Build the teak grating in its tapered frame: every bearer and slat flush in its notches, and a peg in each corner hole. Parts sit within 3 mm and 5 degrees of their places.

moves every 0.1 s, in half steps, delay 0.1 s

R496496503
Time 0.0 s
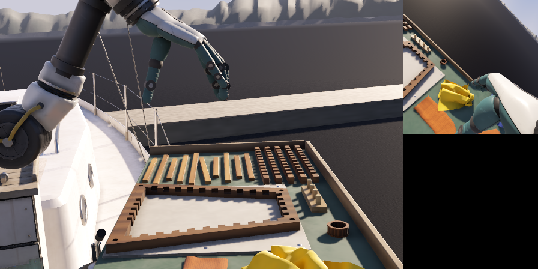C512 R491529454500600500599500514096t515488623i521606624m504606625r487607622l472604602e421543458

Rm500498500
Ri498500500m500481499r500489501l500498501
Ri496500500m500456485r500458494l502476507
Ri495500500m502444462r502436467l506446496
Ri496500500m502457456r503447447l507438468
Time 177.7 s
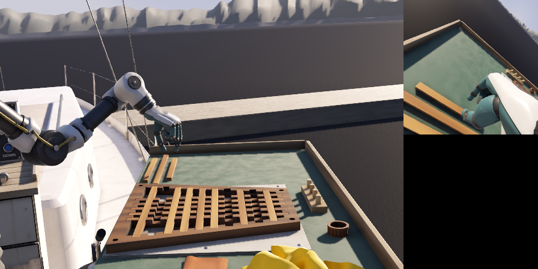C512 R470594633501600500600499497010t515529625i515564626m506543574r490540566l479539559e390578585

R497516496
R500536492
R500556490
R500560492
R499552496
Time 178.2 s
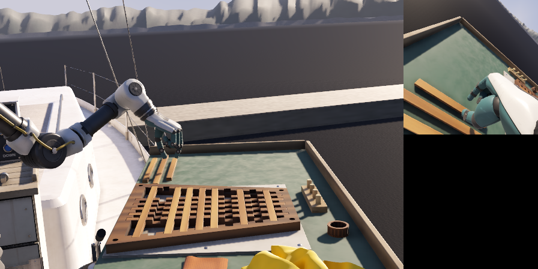C512 R471602632501600500600499497010t515529625i515564626m506543574r490540566l479539559e388581582

R500532498500500498500
R500514500
R500508500
hold
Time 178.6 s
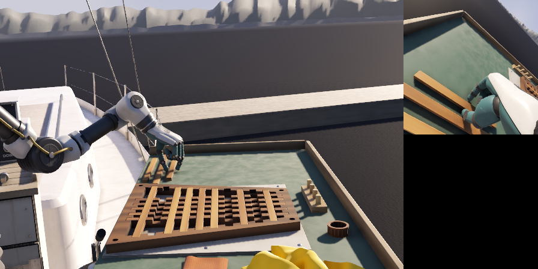C512 R471609632501600500600499497010t515529625i515564626m506543574r490540566l479539559e387582581

Rt500501500
hold
hold
Rt501507500i501493500
hold
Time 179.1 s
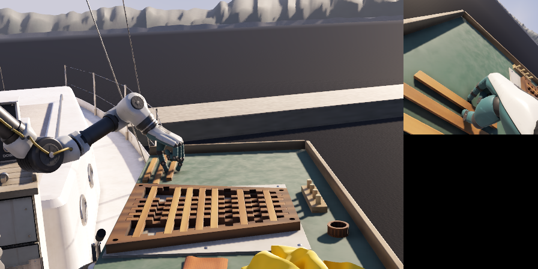C512 R471609632501600500600499497010t515528625i515563626m506543574r490540566l479539559e388582581

Ri501493499
Rt500504499i500496499
R500500498t501508498i501494498r500500499
Rt501512496i501491497m500500497r500500497l501500497
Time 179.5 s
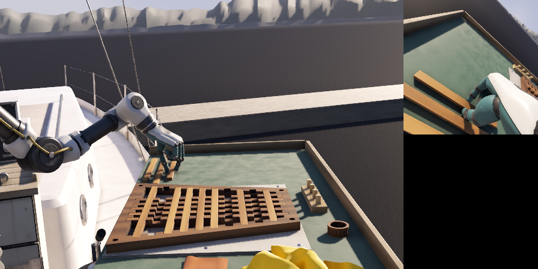C512 R471609632501600500600499497005t515531625i516559626m506543574r490540566l479539559e388582581

hold
Rm500500497r500500497
Rm500500497r500500497l501500497
Rm500500497r500500497
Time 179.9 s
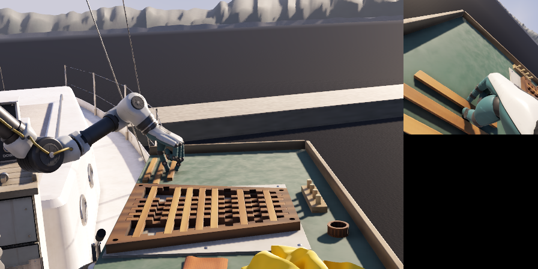C512 R471609632501600500600499497004t515532625i516558626m506544571r490540562l479539556e388582581

Rm500500497r500500497
Rm500500497r500500497l500501498
hold
Rm500500497r500501498
Rm500500497l500501499
R498496500
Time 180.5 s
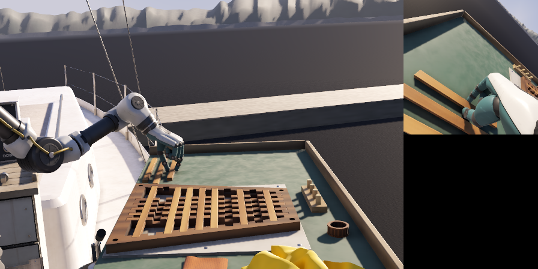C512 R471609632501600500600499497004t515532625i516558626m506544566r490540558l479540553e388582581

R498482500m500501498r499501499l500501499
R498464498
R500432498500498500500
R507412495501494504500i502490497r500501499
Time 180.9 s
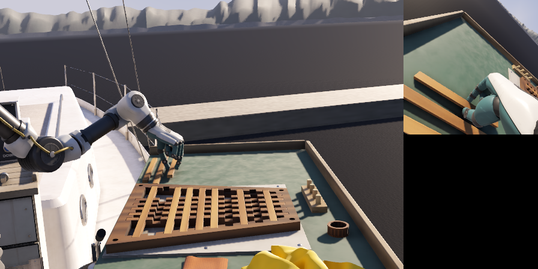C512 R472605632501600500600499497004t515532624i516559626m507545564r490541558l479541552e389581581

R533422481499482515500
R560448466497468525500
R579476456494458532500
R579488458494456532500
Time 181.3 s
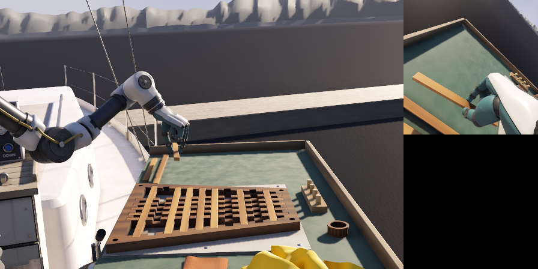C512 R479593628490600498599510512004t515532624i516559626m507545564r490542557l479541552e403571579

R566492464493462528500
R546494475496472519500
R522494487498484509500
hold
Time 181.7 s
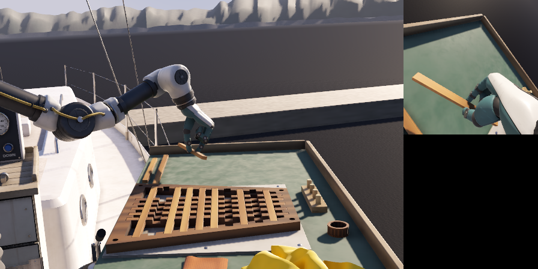C512 R491593621475596490590527533004t515532624i516559626m507545564r490542557l479541552e413557580

hold
hold
hold
B501498496
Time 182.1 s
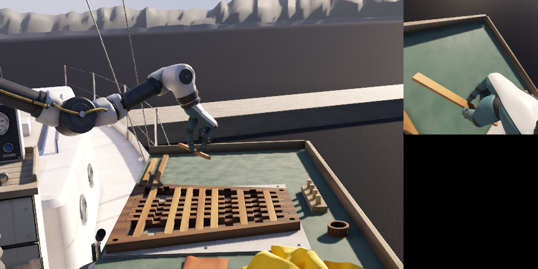C512 R491593621475596490590527534004t515532624i516559626m507545564r490542557l479541552e413557580

B504493485
B507484469
B511476453
B513469440
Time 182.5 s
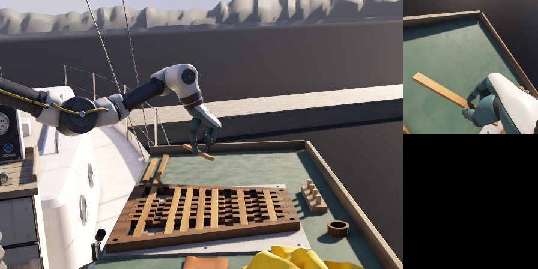C512 R498592610475596491592527529004t515532624i516559626m507545564r490542557l479541552e419557570

B515465430
B515463428
B516464428
R490492502500500500500 B515466433
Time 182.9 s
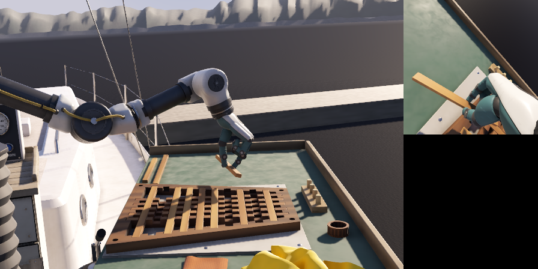C512 R518593567473596496596528510004t515532624i516559626m507545564r490542557l479541552e433557543

B512472443
B509478456
R493492504 B506486472
B503495489
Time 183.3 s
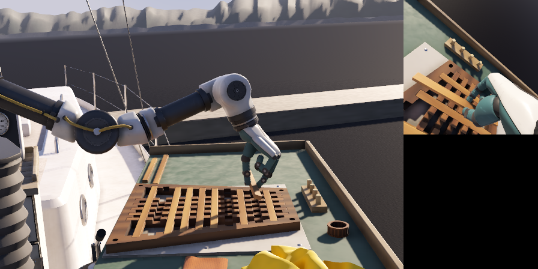C512 R527593532472596501596528496004t515532624i516559626m507545564r490542557l479541552e438557525

hold
hold
hold
hold
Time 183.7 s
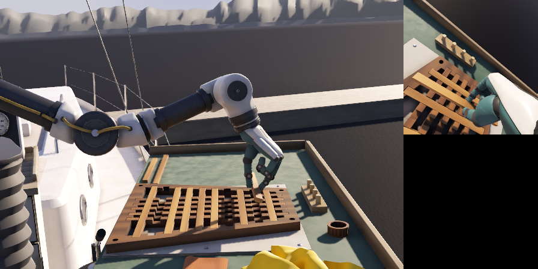C512 R526592531472596501596528495004t515532624i516559626m507545564r490542557l479541552e438557525

hold
hold
hold
Rt502510498r500501499
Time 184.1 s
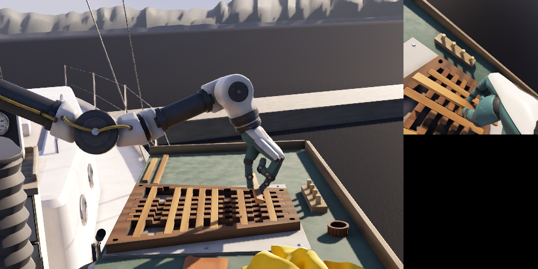C512 R527593530472596501596528495004t515532624i516559626m507545564r490542557l479541552e438557525

hold
hold
R493522497
R493544495498500498500
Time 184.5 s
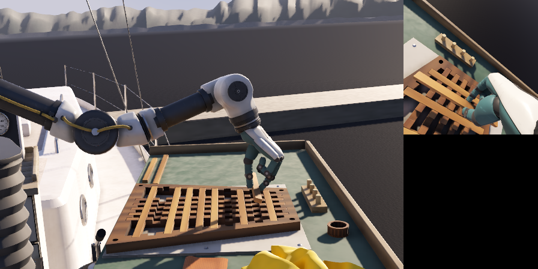C512 R526593530472596501596528495004t516532625i516559626m507545563r490543556l479541552e438557525

R491540496
R496514499
hold
R496496501
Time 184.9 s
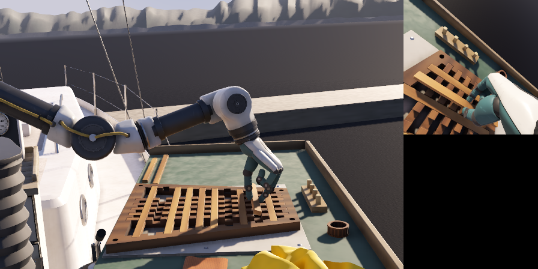C512 R526599530473596500596527494004t516532625i516559626m507545563r490543556l479541552e437560524

hold
hold
R496500501
R496504501
R496510501502500502500
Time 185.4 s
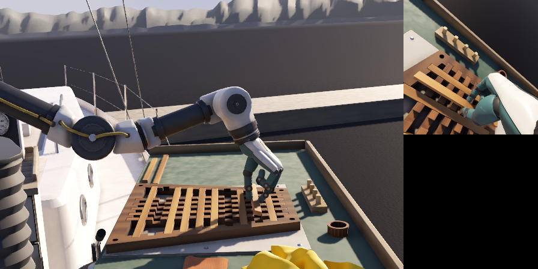C512 R526600530473596500596527494004t516532625i516559626m507545563r490543556l479541552e437560524

R496510501
R497506505500500500500
R495502507
R495502507504500499500
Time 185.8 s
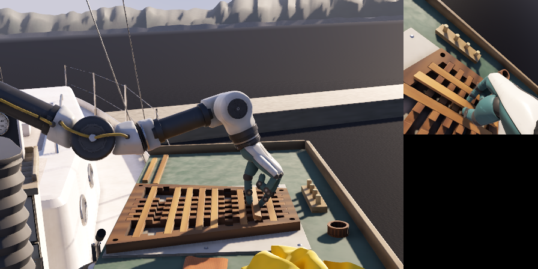C512 R526602530472596500596528495004t516532625i516559626m507545563r490543556l479541552e436560525

R496504501508500498500
R500502498
R502500498
R502500500500498492500
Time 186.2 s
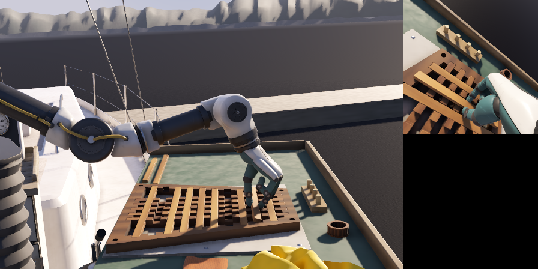C512 R526603530473596504596527495004t516532625i516559626m507545563r490543556l479541552e436560523

R498500500501498484500
R492500500498500472500
R489498498499500465500
R488500500499500465500
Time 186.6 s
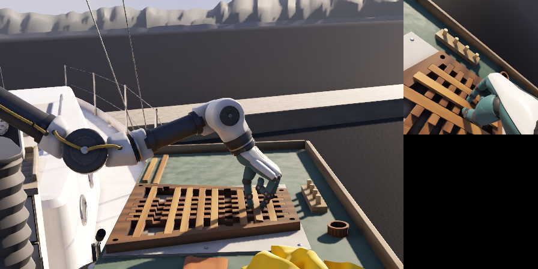C512 R526604530488599503599512496005t516532625i516558626m507545563r490543556l479541552e430570518

R488500500500500471500
hold
R494500501
R496500501500500502500
